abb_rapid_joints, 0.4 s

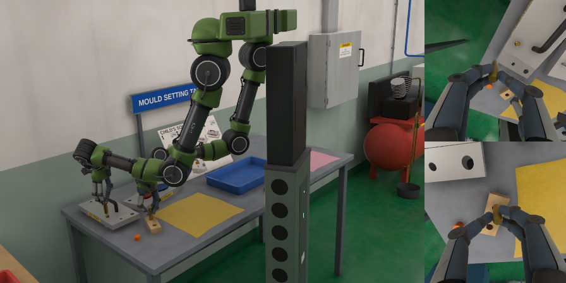R joints -44 11 84 19 -59 150, 430 163 67, 0 0 -100, -34 -94 0, 6, tips 0 -11 145, 12 14 146, -12 11 147. L joints 16 17 91 42 -110 93, 554 283 157, 0 0 -100, 9 -100 0, 5, tips 0 11 145, 12 -11 147, -12 -10 147. Torso joints 769. Base. Camera -490 1416 833, 42 -86 -30, -90 -42 -5
T_ROB_R: MoveAbsJ [-44.3,10.8,84.0,19.1,-58.9,149.7], vmax, fine, tool0;
T_ROB_R: g_MoveTo 6.5;
T_ROB_R: Set_thumb [0.0,-11.3,145.5];
T_ROB_R: Set_index [11.5,13.9,146.5];
T_ROB_R: Set_middle [-11.5,10.8,146.6];
T_ROB_L: MoveAbsJ [15.8,16.9,90.9,42.4,-110.3,93.4], vmax, fine, tool0;
T_ROB_L: g_MoveTo 4.9;
T_ROB_L: Set_thumb [0.0,11.4,144.9];
T_ROB_L: Set_index [11.5,-11.3,146.6];
T_ROB_L: Set_middle [-11.5,-10.1,146.7];
Set_torso [769.1];
Set_base [0.0,0.0,0.0];

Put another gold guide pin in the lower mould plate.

T_ROB_R: MoveAbsJ [-43.5,10.5,89.5,18.4,-64.0,151.0], vmax, fine, tool0;
T_ROB_R: g_MoveTo 0.0;
T_ROB_R: Set_thumb [0.0,-2.6,141.5];
T_ROB_R: Set_index [11.5,7.3,144.0];
T_ROB_R: Set_middle [-11.5,5.1,144.0];
T_ROB_L: MoveAbsJ [11.6,18.0,91.7,42.8,-110.4,96.5], vmax, fine, tool0;
T_ROB_L: g_MoveTo 0.0;
T_ROB_L: Set_thumb [0.0,3.6,142.1];
T_ROB_L: Set_index [11.5,-3.4,143.6];
T_ROB_L: Set_middle [-11.5,-3.6,144.6];
